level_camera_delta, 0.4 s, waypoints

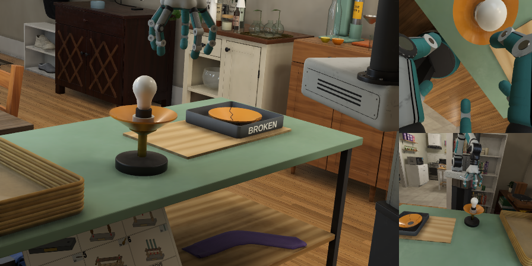R -27 245 1523, 0 100 0, 66 0 75, 110, tips 0 -63 147, 60 -20 146, 37 51 147, -37 51 147, -60 -19 147. Camera 554, 2 28 96, 100 -7 0

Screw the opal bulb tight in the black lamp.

R512498495500500499510t500495500i504498500m503504500r496504500l496498499
